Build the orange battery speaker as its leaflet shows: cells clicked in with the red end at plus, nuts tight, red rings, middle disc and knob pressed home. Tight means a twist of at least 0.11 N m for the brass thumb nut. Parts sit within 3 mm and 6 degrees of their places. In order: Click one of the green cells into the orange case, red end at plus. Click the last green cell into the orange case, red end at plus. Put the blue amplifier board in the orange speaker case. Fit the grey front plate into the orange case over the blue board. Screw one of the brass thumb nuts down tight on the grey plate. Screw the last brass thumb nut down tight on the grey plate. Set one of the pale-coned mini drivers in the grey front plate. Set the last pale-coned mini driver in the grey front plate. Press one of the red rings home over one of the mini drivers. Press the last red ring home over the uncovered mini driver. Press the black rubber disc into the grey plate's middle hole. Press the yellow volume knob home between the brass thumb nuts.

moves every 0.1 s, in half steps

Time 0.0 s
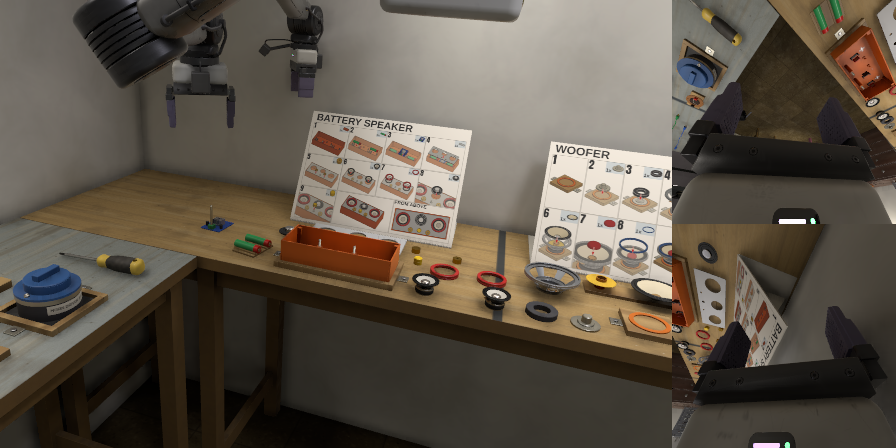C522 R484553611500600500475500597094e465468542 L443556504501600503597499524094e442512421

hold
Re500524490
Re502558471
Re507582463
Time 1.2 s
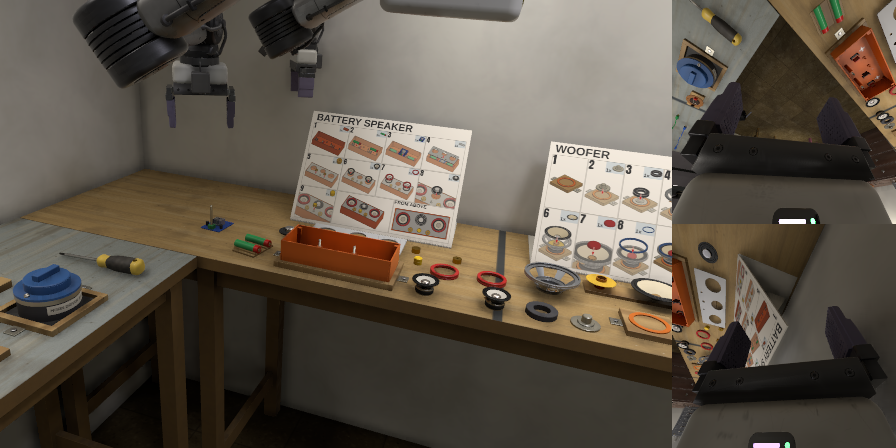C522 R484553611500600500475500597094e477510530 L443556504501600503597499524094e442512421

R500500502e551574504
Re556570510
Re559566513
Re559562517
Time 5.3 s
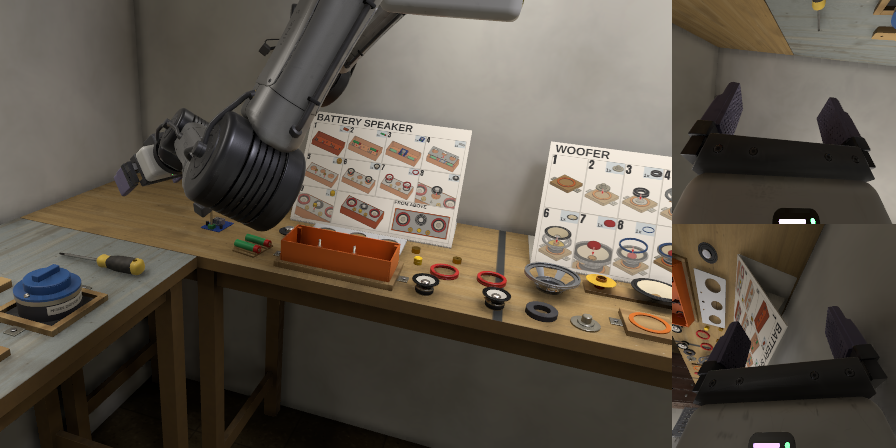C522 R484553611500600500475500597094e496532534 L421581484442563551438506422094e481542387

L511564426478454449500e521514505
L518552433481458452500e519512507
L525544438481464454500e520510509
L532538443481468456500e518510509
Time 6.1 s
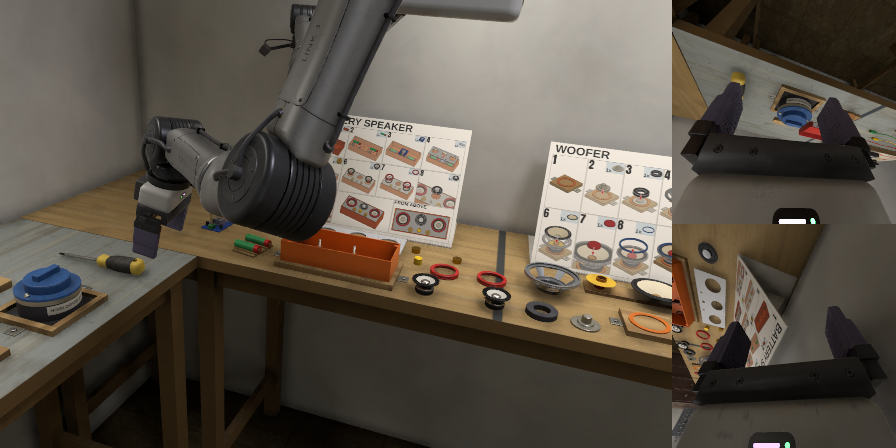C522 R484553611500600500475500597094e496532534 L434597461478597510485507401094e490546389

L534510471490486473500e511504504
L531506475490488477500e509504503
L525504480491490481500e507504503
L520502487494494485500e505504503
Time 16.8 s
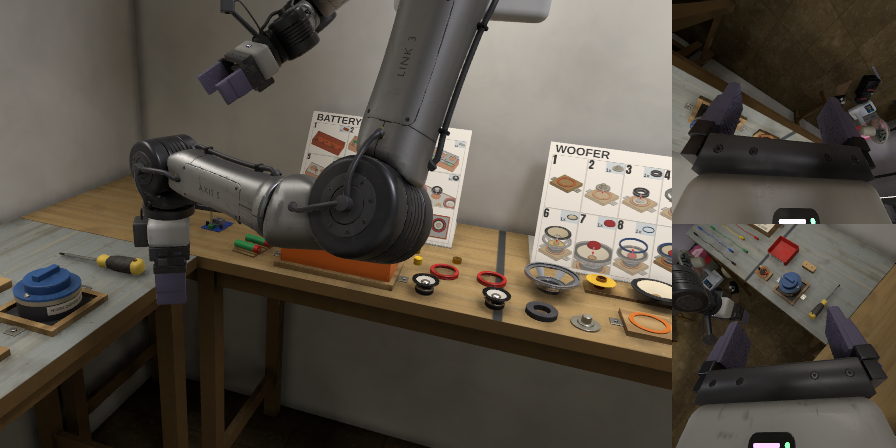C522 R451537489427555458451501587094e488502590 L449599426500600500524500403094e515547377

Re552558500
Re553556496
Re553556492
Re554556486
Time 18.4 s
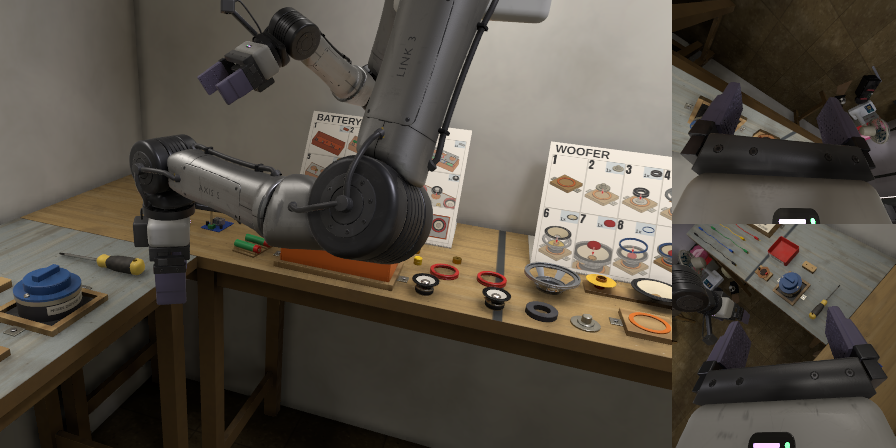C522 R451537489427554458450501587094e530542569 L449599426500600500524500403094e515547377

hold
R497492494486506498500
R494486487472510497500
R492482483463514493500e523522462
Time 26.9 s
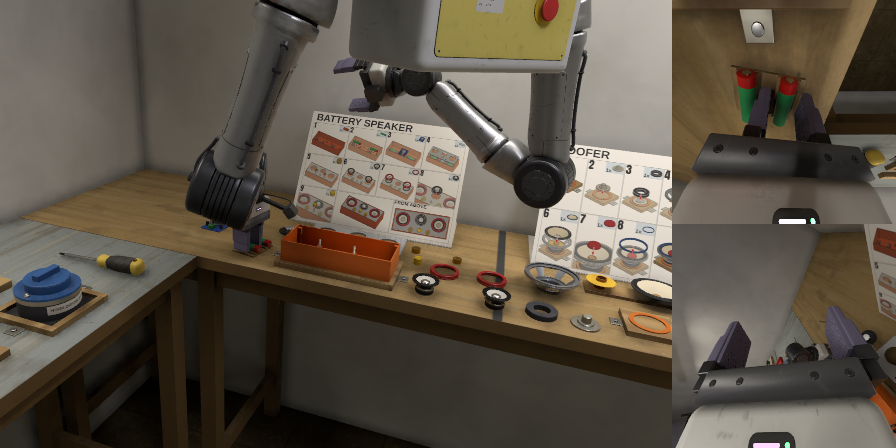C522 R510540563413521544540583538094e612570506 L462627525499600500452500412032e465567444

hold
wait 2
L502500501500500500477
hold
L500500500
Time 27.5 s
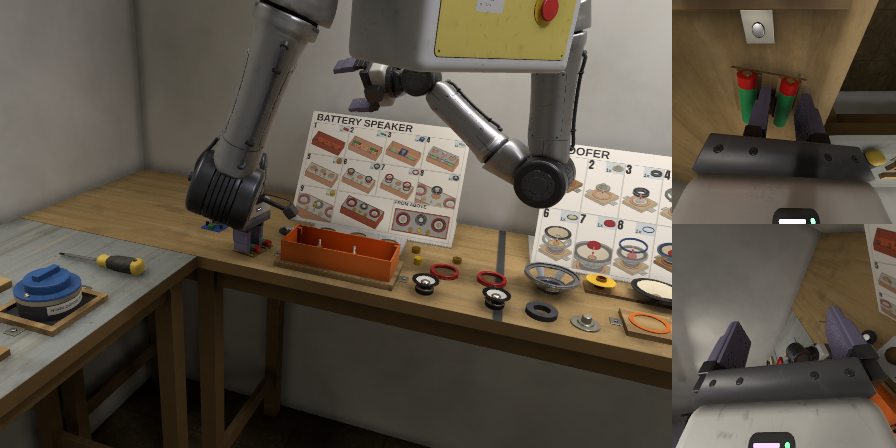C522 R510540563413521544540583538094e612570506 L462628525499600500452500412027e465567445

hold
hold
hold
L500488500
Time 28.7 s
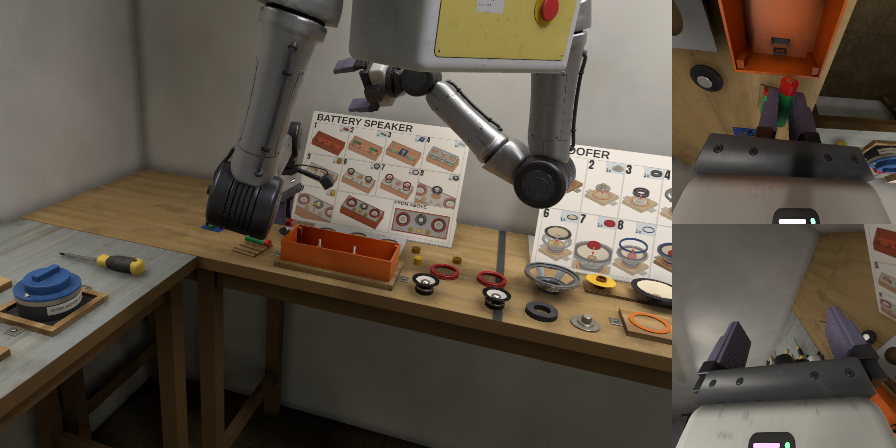C522 R510540563413521544540583538094e612570506 L480609522500600500461500408016e475570441

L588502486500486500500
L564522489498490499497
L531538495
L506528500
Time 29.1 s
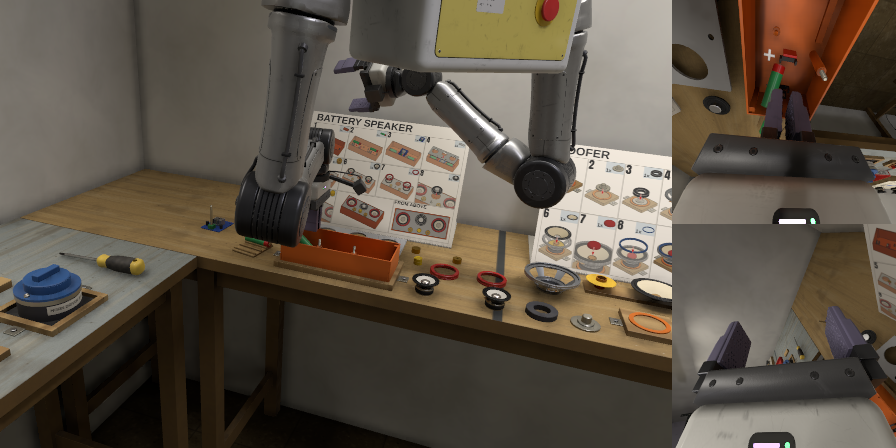C522 R511540563413521544540583538094e612570506 L497611519500600500470500405009e484571439

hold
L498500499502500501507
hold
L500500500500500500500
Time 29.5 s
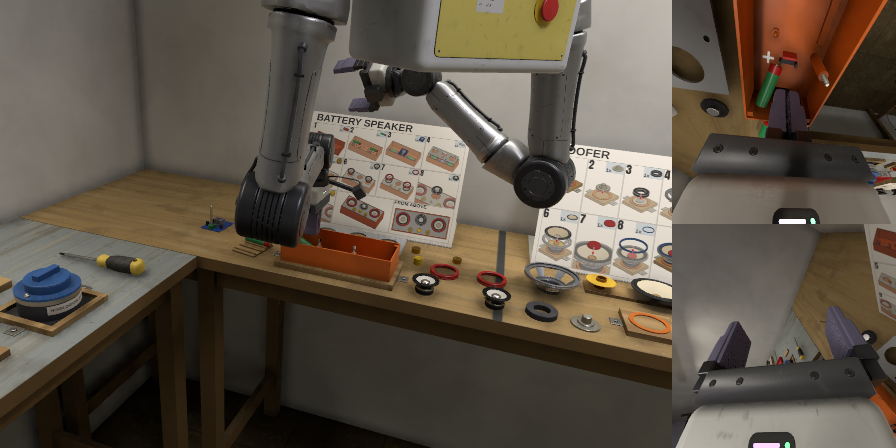C522 R510540563413521544540583538094e612570506 L497614519499600500470500405007e484571439

hold
L500500500500500500524
L502494501503506508500
L502488507506516518500
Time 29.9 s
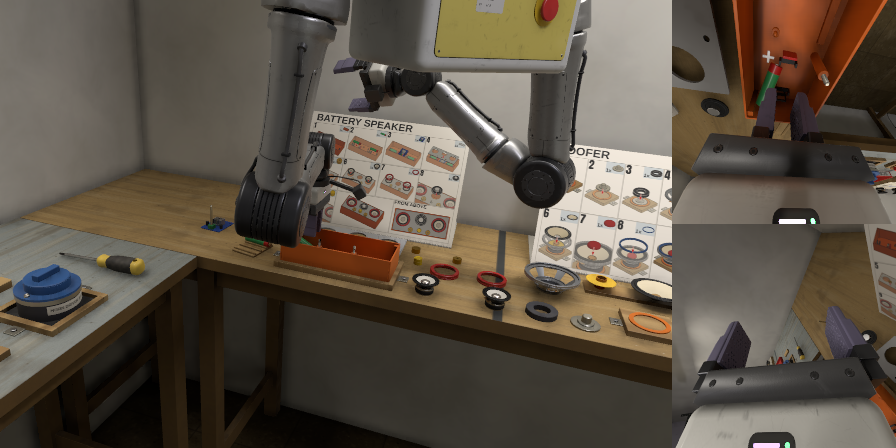C522 R510540563413521544540583538094e612570506 L497614519499600500469500405021e484571439

L501490514511526528500
L503496518517532536500
L504500517518528531500
L502502513515522523500
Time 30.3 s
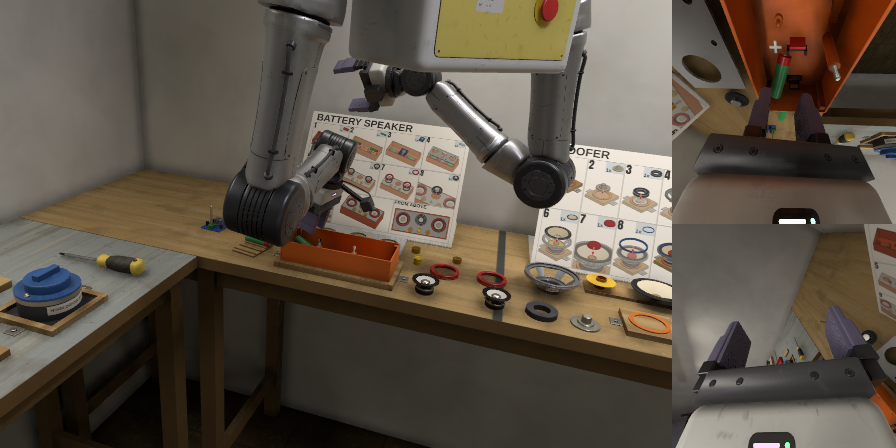C522 R510540563413521544540583538094e612570506 L497612523476596514449500414032e481571439

L501500508507514514500
L502500504503506505500
hold
hold
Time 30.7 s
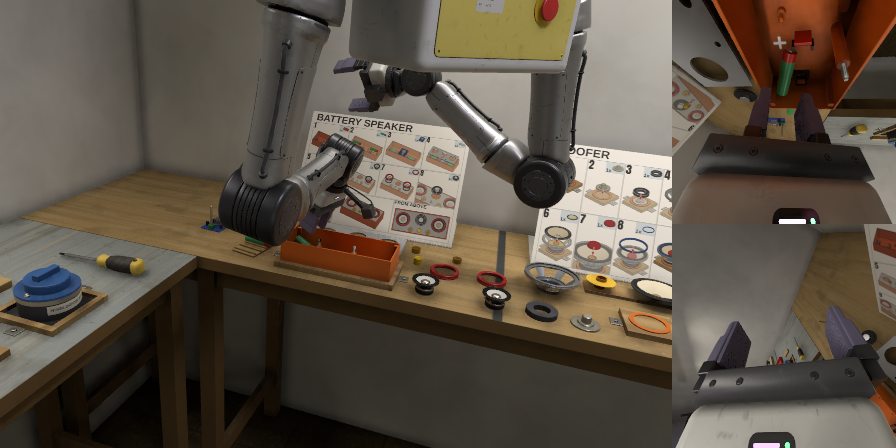C522 R510540563413521544540583538094e612570506 L498612524471594519444500417032e480570440

hold
hold
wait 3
L504502495503502497490
L508502491507502495500
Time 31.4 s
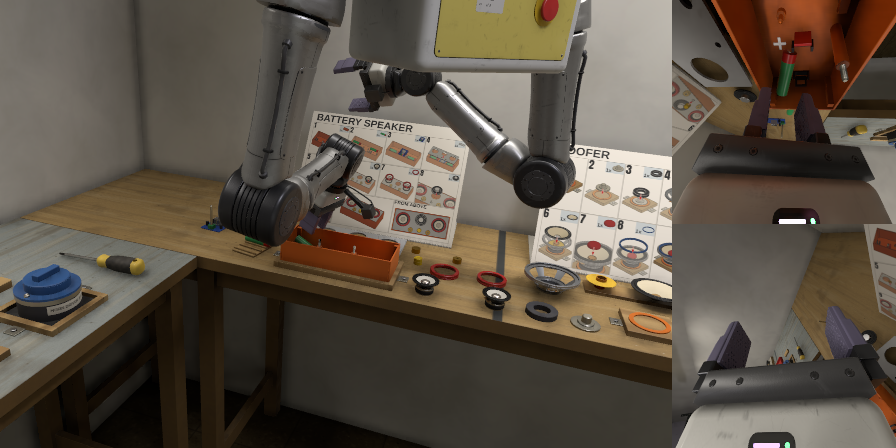C522 R510540563413521544540583538094e612570506 L498612524473594520444501417032e479570439

L509504487508504494500
L509504487508504494500
L509504489508504494500
L509504489508504494500
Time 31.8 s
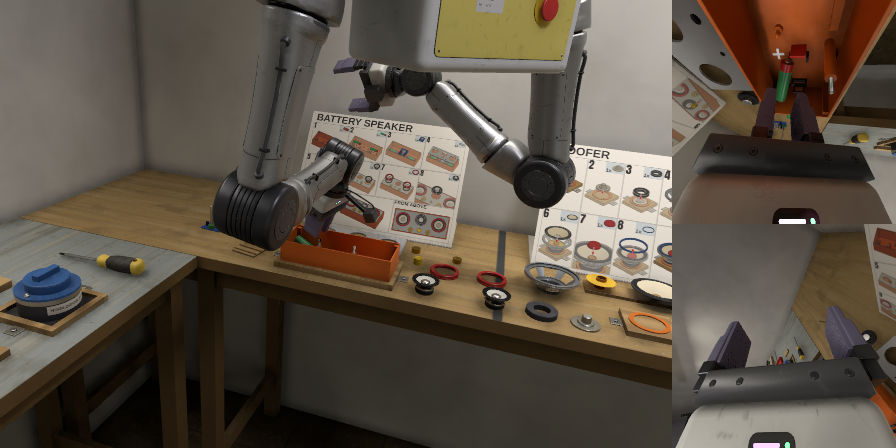C522 R510540563413521544540583538094e612570506 L500613521477594526442508419022e478570434

hold
hold
hold
L502500501
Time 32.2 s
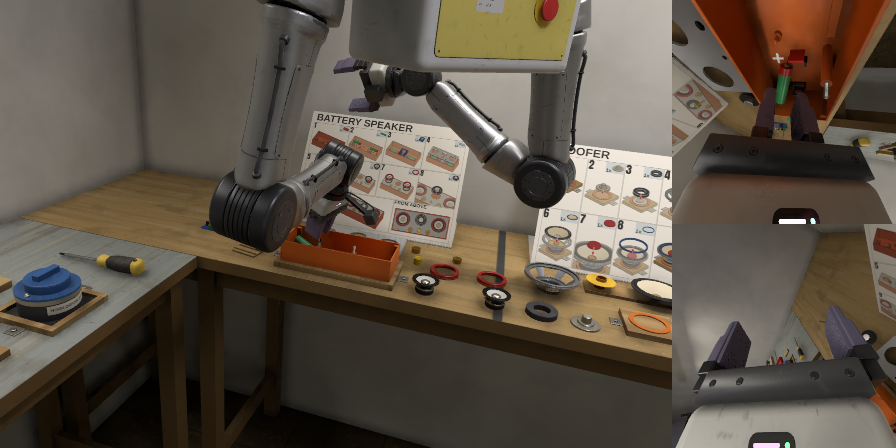C522 R510540563413521544540583538094e612570506 L500613520479593529441511420022e478570432

hold
L500502500
L499504502
L496514505
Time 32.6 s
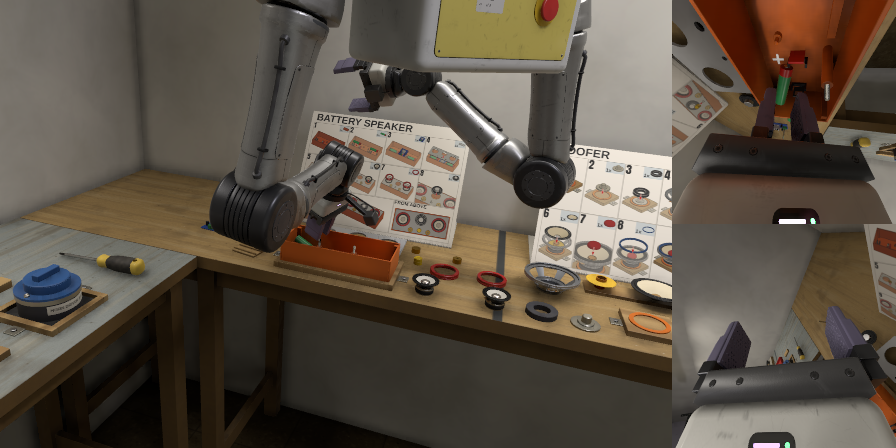C522 R510540563413521544540583538094e612570506 L500614520479593529441511420022e478570432

L492530509e494500510
L491538511e494500513
L492534512
L495528509
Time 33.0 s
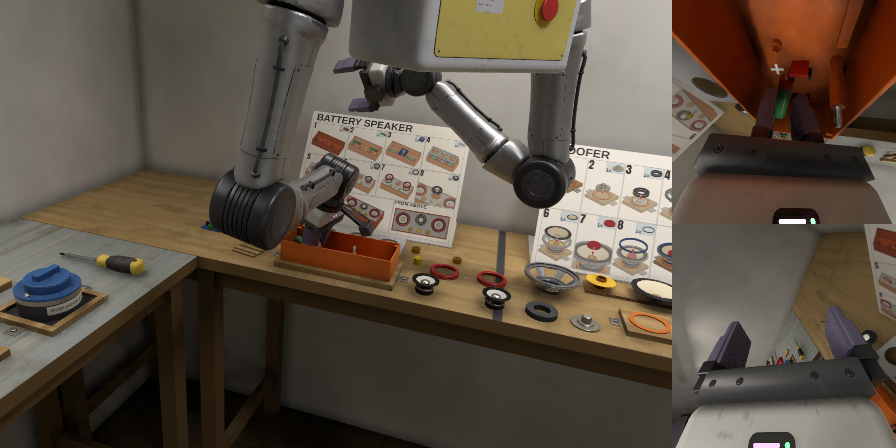C522 R510540563413521544540583538094e612570506 L499622523479594529441511420022e477570434

L495522506
L496518505
L496514505
L497508503
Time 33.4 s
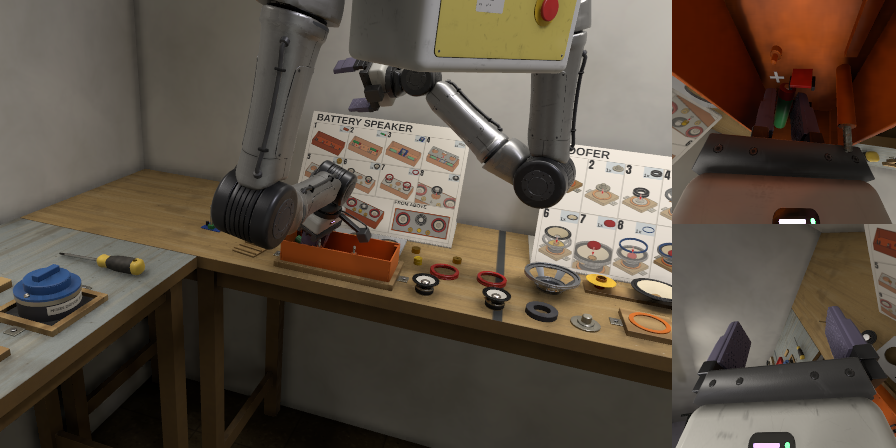C522 R510540563413521544540583538094e612570506 L498625524479594529441511420022e478570435

L499506502
hold
L500502500
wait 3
L500500500500500500487
hold
hold
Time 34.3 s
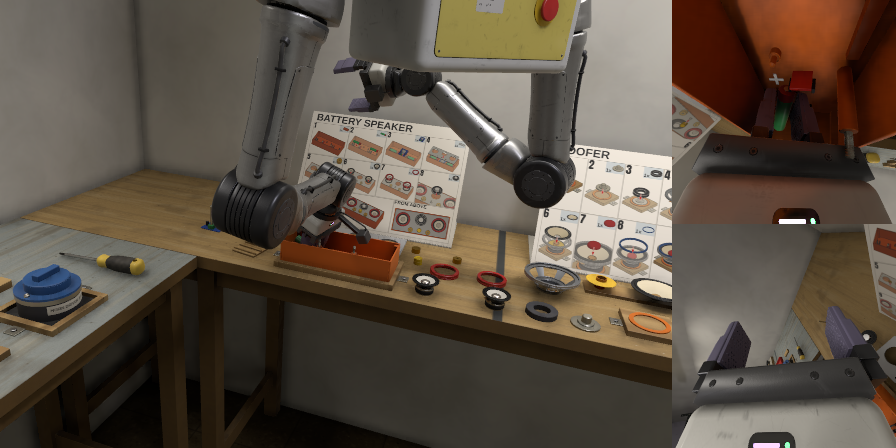C522 R510540563413521544540583538094e612570506 L498626524479594529441511420022e478570436

hold
hold
hold
L500496500
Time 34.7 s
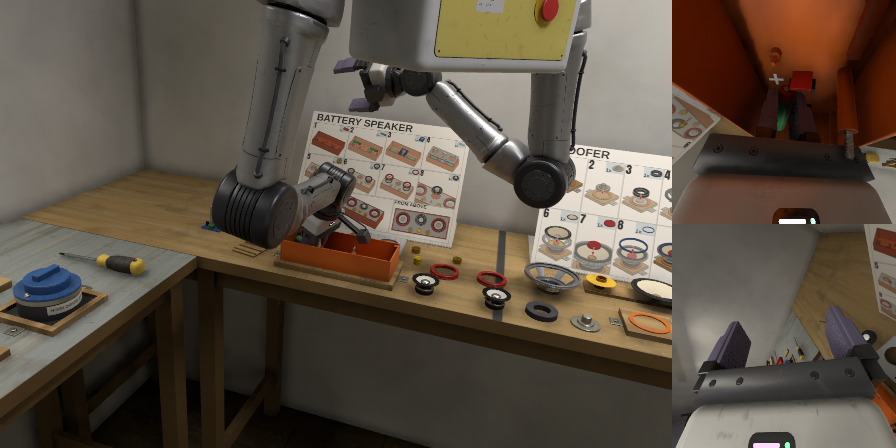C522 R510540563413521544540583538094e612570506 L498626524479594529441512420016e478570436

L500490500
L503480497
L504470493
L508462488
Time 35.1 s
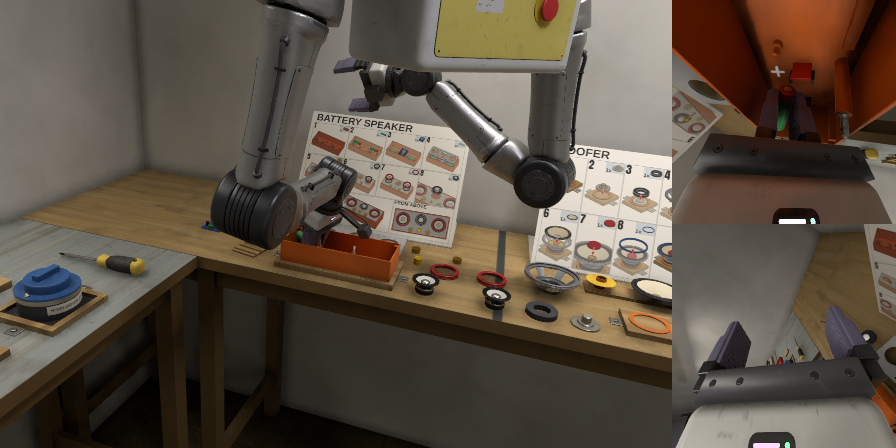C522 R510540563413521544540583538094e612570506 L498622523479594529441512420016e478570434

L510456485e495498490
L509464489
L503482497
hold
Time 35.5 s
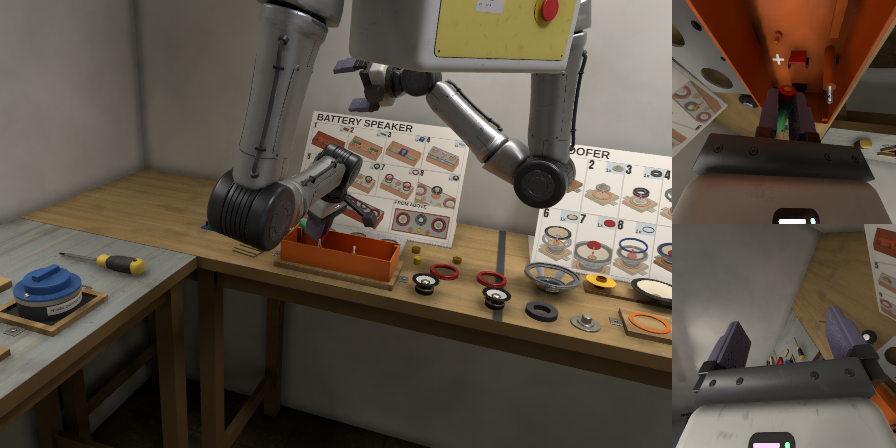C522 R510540563413521544540583538094e612570506 L500615521479594529441511420016e477570433

hold
L500482500496498502500
L500466497492496501500
L498476496482484490500
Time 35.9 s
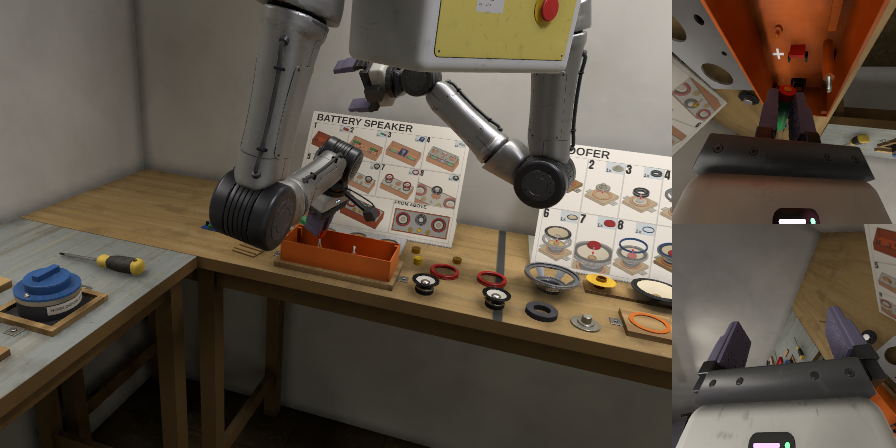C522 R510540563413521544540583538094e612570506 L500611521478594526442509419016e478570434

L497494492476472479500
L496506489474466472500
L499510489475466471500
L498520493483474477500
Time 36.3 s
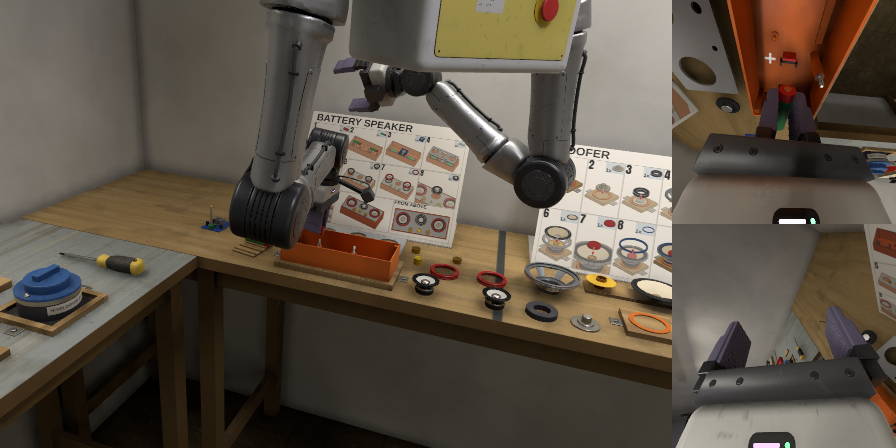C522 R510540563413521544540583538094e612570506 L499611519493600504463501407016e484571437

L500530497492486485500
L500534497498494493500
L500532497
L500522500
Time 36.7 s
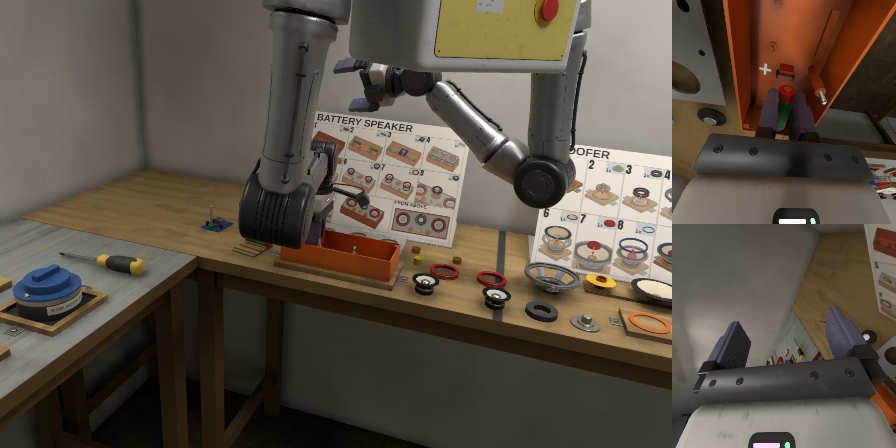C522 R510540563413521544540583538094e612570506 L499617518500600500470500405016e486571437

L502510501
hold
hold
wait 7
L499502502
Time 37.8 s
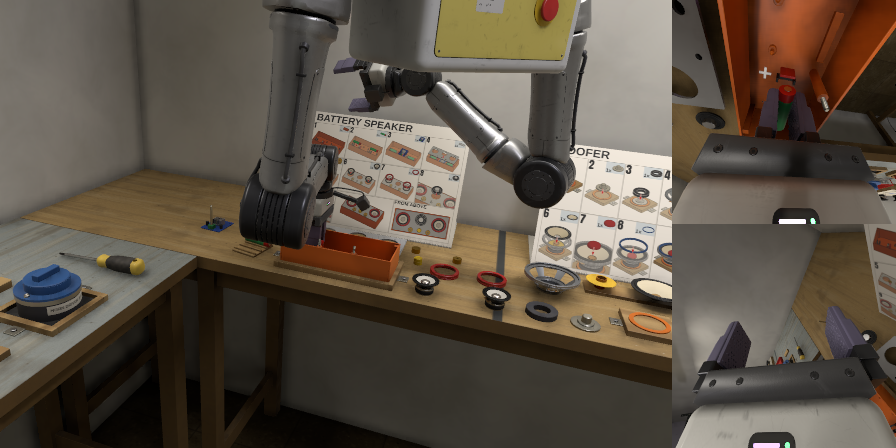C522 R510540563413521544540583538094e612570506 L499620518500600500470500405016e486571437

L499504502500504500500e489500504
L499506502
L500510500
L501512498
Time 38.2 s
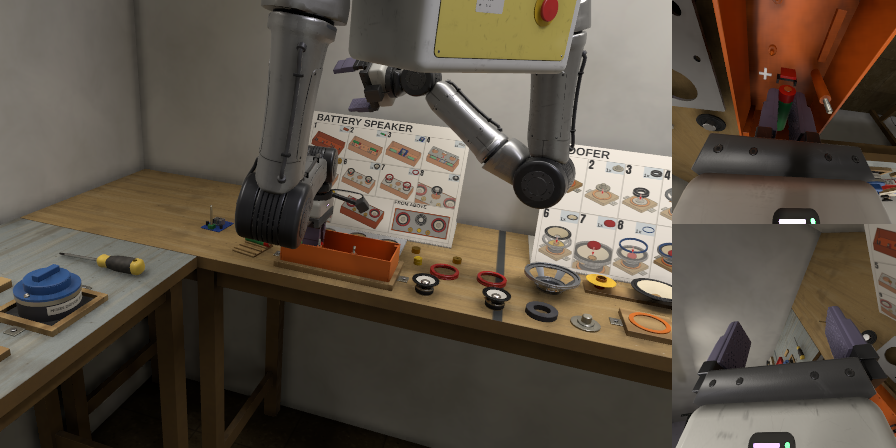C522 R510540563413521544540583538094e612571506 L499621519500600500468500405016e485571438

L501512498
L500510500500502500500
L499510502
L500512500
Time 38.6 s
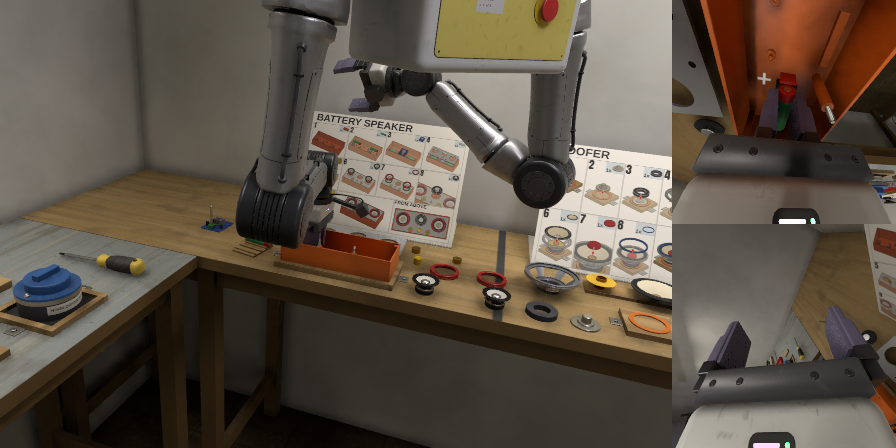C522 R510540563413521544540583538094e612571506 L499623519500600500467500405016e485571438

L500512500
L500508500
L500506500
hold
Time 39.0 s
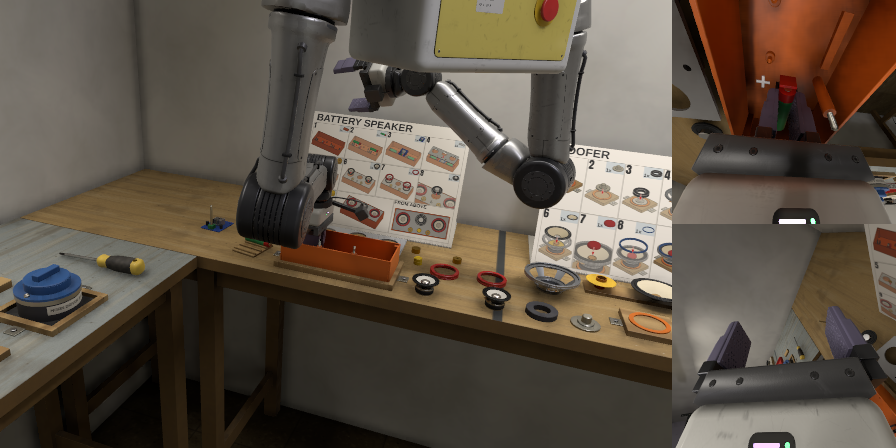C522 R510540563413521544540583538094e612571506 L499625518500600500467500405016e485571438

L500506500
hold
hold
L500502500498500499510
L500500500
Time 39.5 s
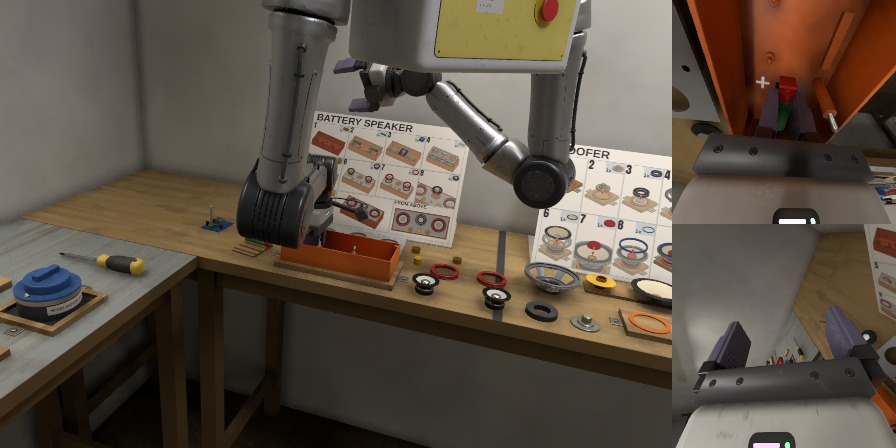C522 R510541563413521544540583538094e612571506 L499625518500600500467500405016e485571438

L500500500500500500500
hold
hold
hold
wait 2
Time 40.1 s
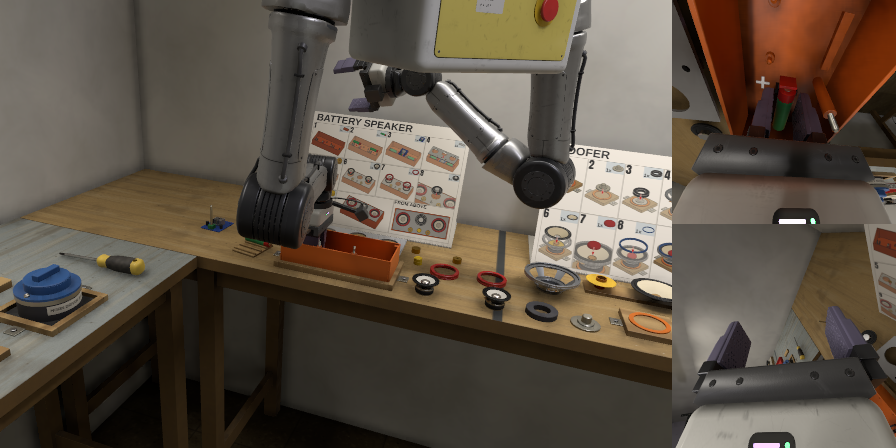C522 R510540563413521544540583538094e612571506 L499625518500600500467500405026e485571438

L499490502
L496480502
L489484504
L483494504
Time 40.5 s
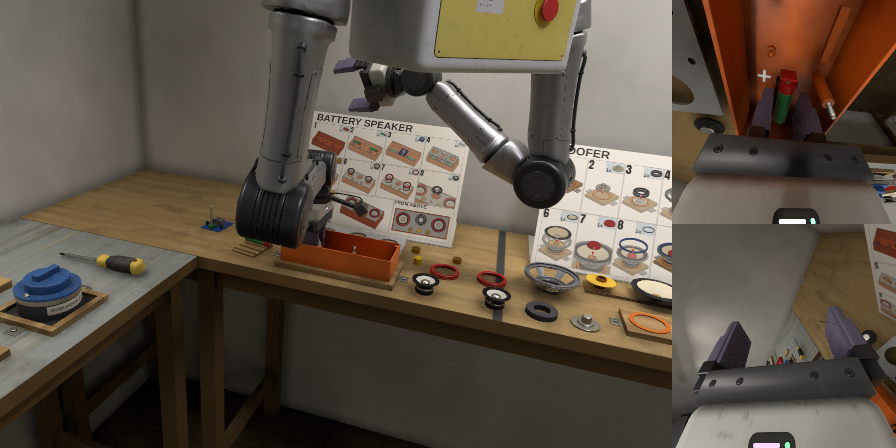C522 R510540563413521544540583538094e612571506 L498623519500600500467500405026e485571438

L489500504
L496500502
hold
hold
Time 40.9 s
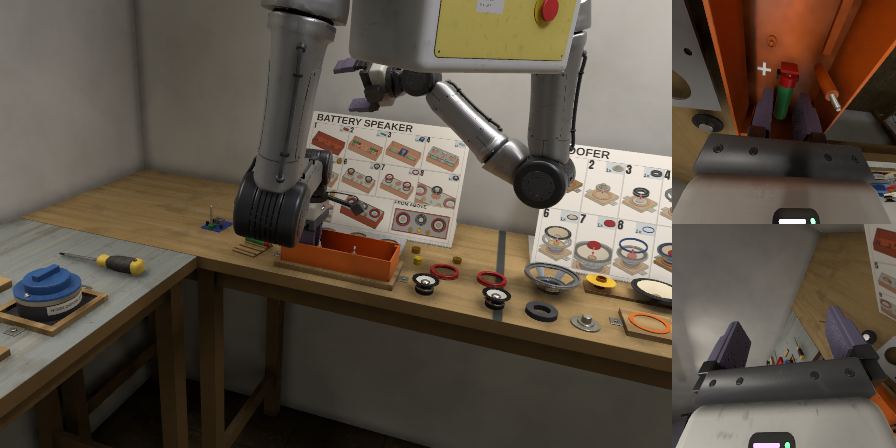C522 R510540563413521544540583538094e612571506 L496622519500600500467500405026e484571439

L500500500500500500480
hold
hold
hold
hold
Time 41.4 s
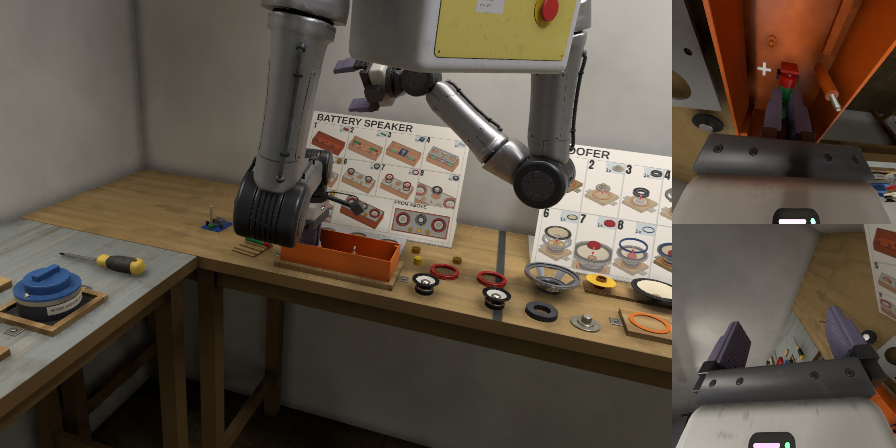C522 R510540563413521544540583538094e612571506 L496622519500600500467500405005e484571439

hold
hold
L500504500
L500508500
L500512497
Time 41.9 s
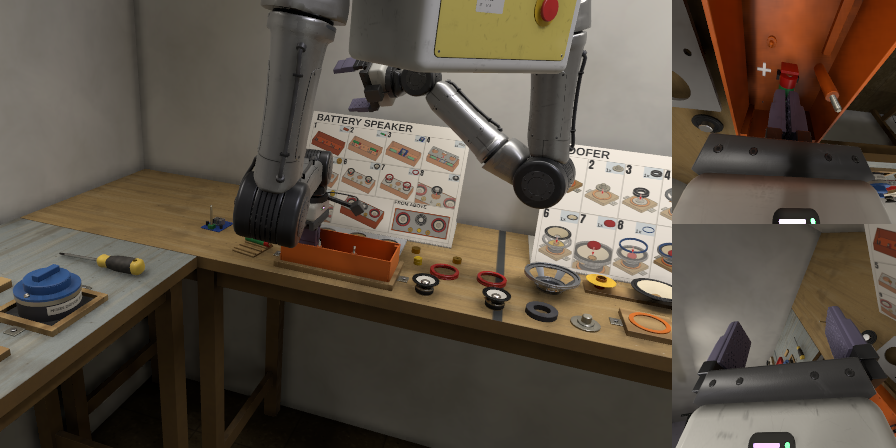C522 R510540563413521544540583538094e612571506 L497623519500600500467500405003e484571439

L500518494
L499522492
L499522492
L501522490
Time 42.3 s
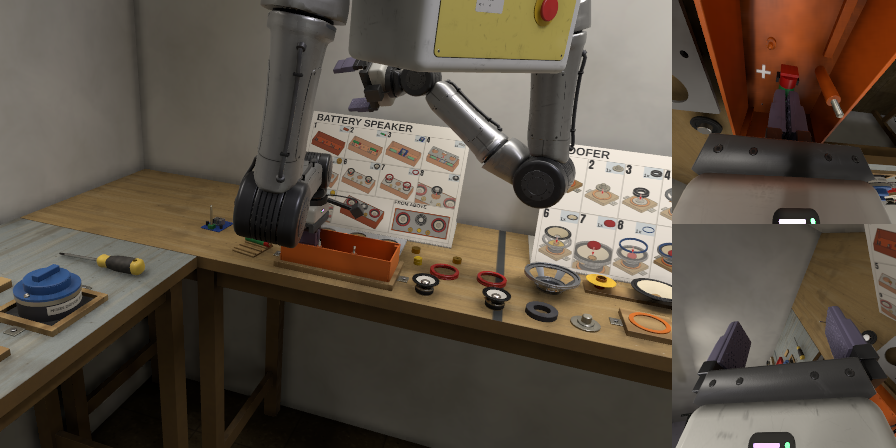C522 R510540563413521544540583538094e612570506 L497624519500600501467501405003e484571438

hold
hold
L500510494
L500498500
L500492500
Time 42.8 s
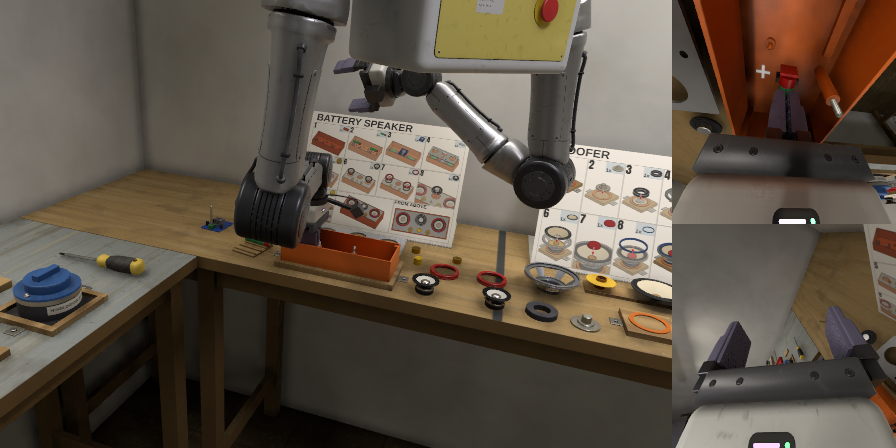C522 R510541563413521544540583538094e612571506 L497624519500600500467500405003e484571438

L499490502
L499494502
hold
hold
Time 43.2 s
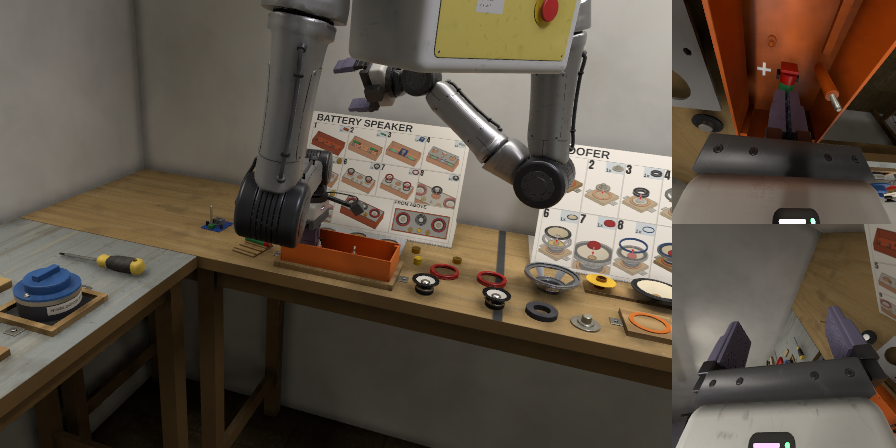C522 R510540563413521544540583538094e612571506 L496623519500600500467500405003e484571439

L500480500500500500529
L500458500e492498501
L499444502e490498502
L492444503e489498507
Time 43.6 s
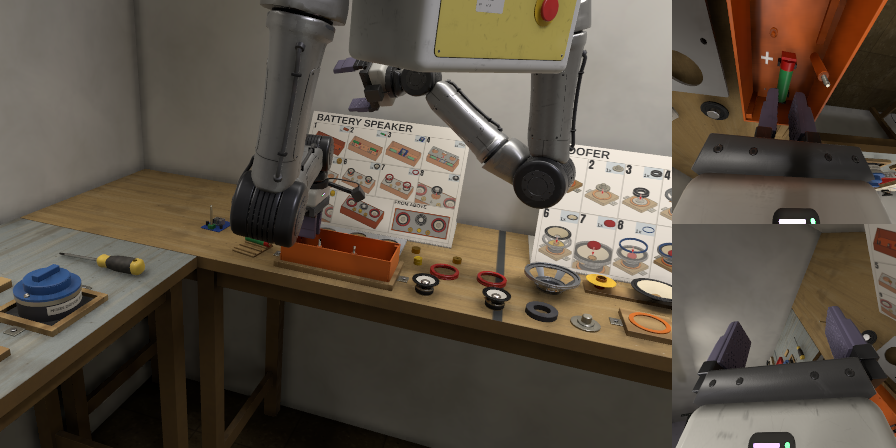C522 R510540563413521544540583538094e612570506 L496615519500600500467500405017e483571439

L470458517500504500500
L441478529500510500500
L418500541500514500500
L407518544500516500500
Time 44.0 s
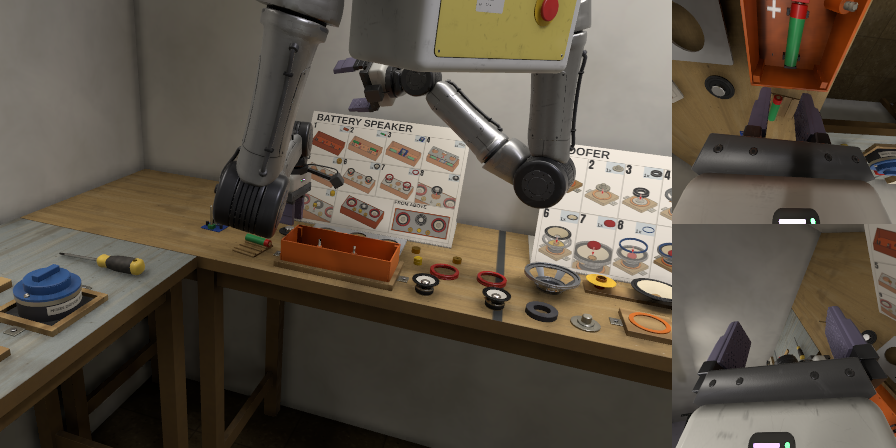C522 R510540563413521544540583538094e612570506 L485610525500600500461500408032e475570444

L410528544500516500500
L418532541500514500500
L440530530500510500500
L460526519500506500500
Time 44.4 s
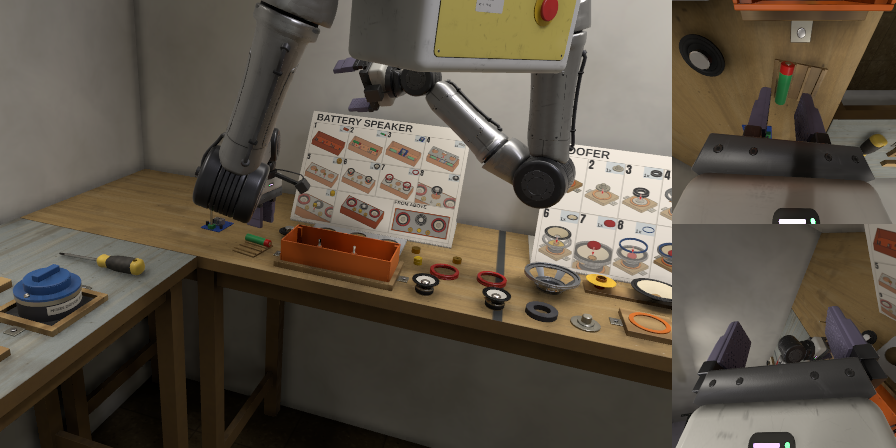C522 R510540563413521545540583538094e612570506 L467617534500600500452500412032e466567452

L482518509500504500500
hold
hold
hold
hold
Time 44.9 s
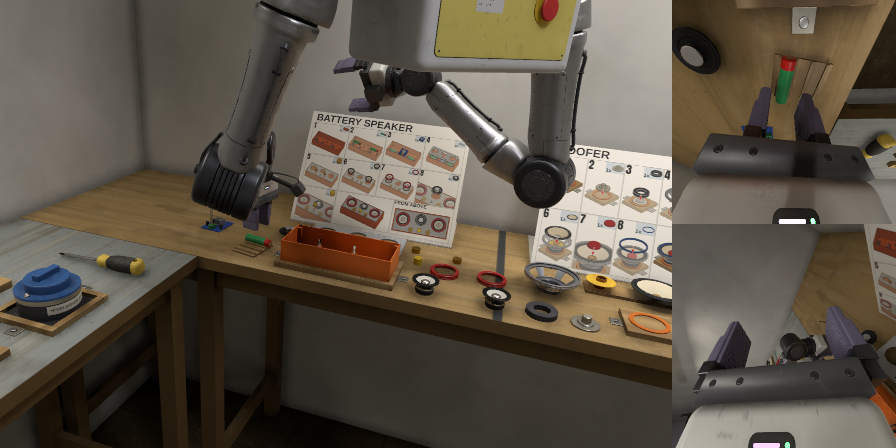C522 R510540563413521544540583538094e612570506 L466618535500600500451500413032e465566453

L505520497500498500500
L510540495500496500500
L510544495
L506536500
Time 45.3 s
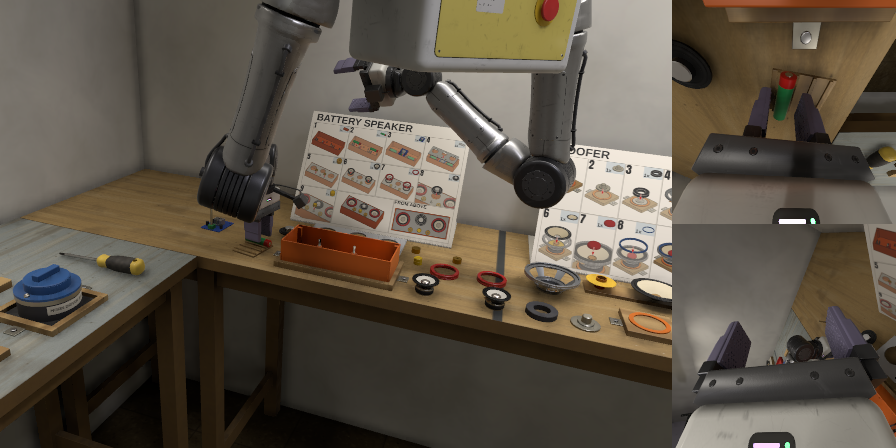C522 R510540563413521544540583538094e612570506 L467626534500600500452500412032e468567453

L500520503
L499508502
hold
hold
hold
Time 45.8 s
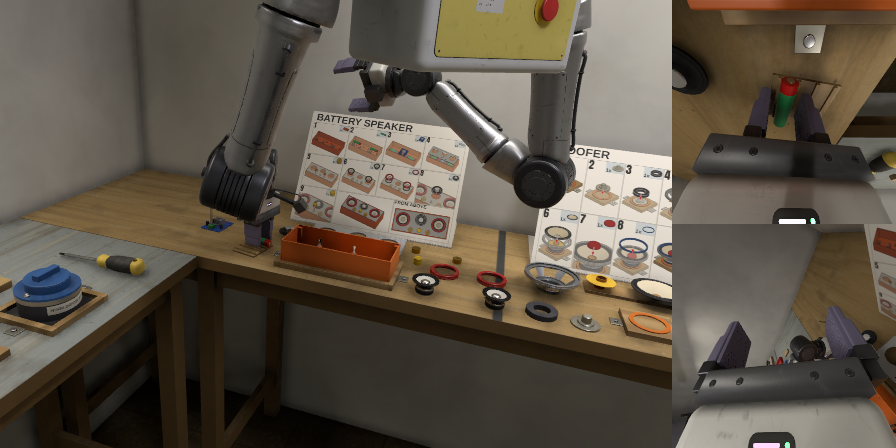C522 R510540563413521544540583538094e612570506 L467628534500600500452500412032e468567454

L500500500500500500477
hold
hold
hold
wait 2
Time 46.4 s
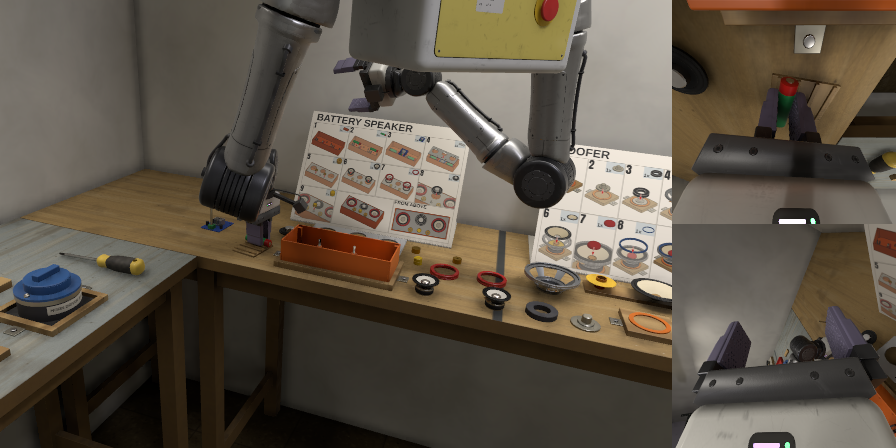C522 R510540563413521544540583538094e612570506 L467628534500600500452500412017e468567454

hold
hold
L500496500
L500478500
L500456500
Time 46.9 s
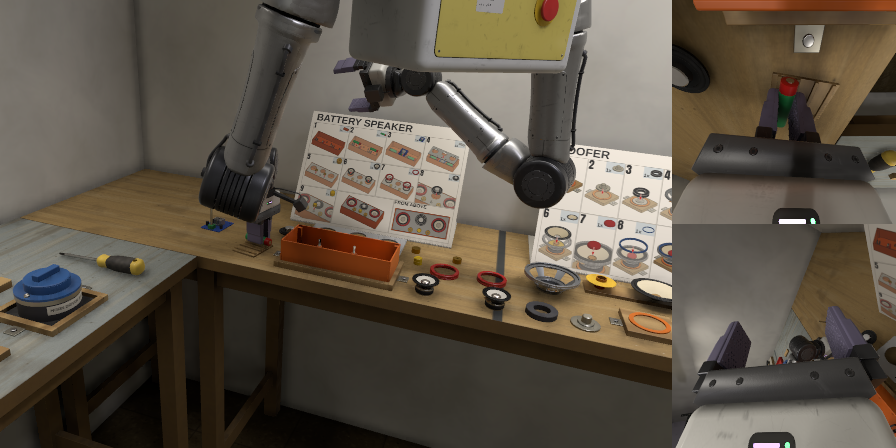C522 R510540563413521544540583538094e612570506 L467626534500600500452500412016e468567453

L504442498e485496493
L512436495500498500500
L536440486500496500500
L563450475500494500500
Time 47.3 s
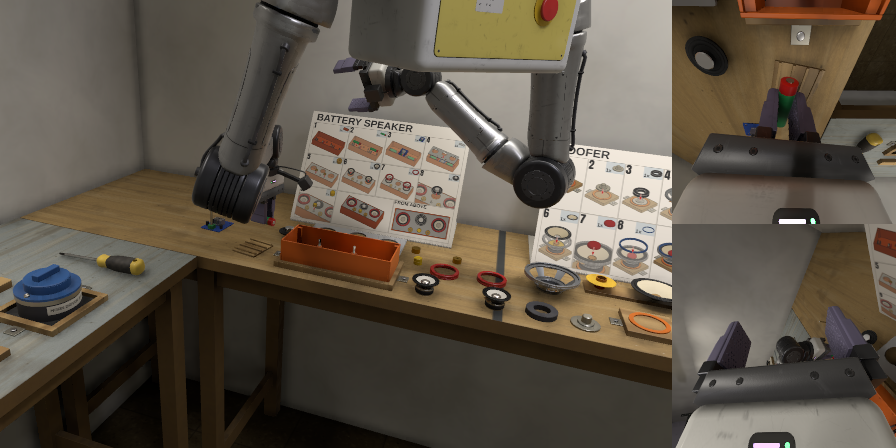C522 R510540563413521544540583538094e612570506 L469614533500600500453500412016e467567451

L588468465500494500500
L603480459500492500500
L610490457500492500500
L611492456500492500500
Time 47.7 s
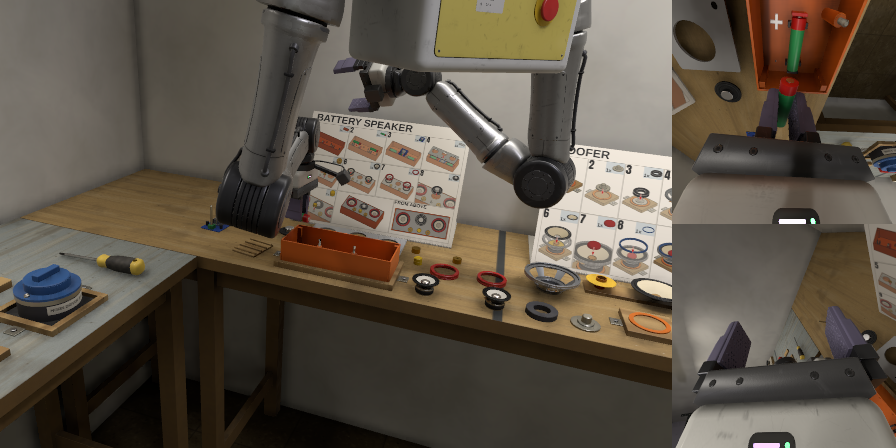C522 R510540563413521544540583538094e612570506 L492607524500600501458500409016e478570444

L613494454498490499500e563508469
L613494454498490499500
L609496456500492500500
L604500458500492500500
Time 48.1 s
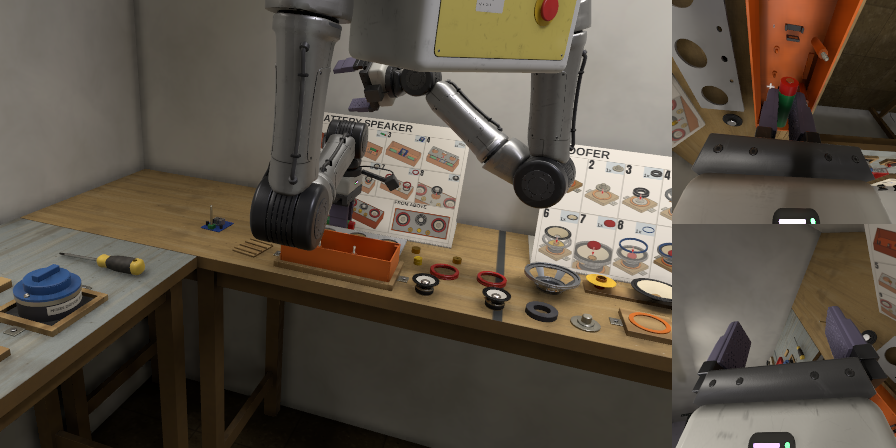C522 R510540563413521544540583538094e612570506 L516606514500600500465500406016e493572437

L591512464500492500500
L572526472498494499500
L543540484
L516548493e502500494
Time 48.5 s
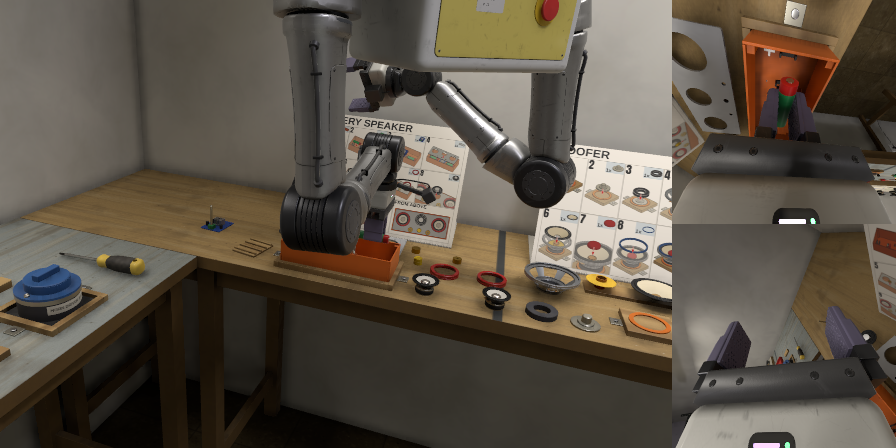C522 R511540563413521544540583538094e612570506 L531611508500600499469500405016e503571432

L503548497e493502499
L498540499e493500499
L500524500
hold
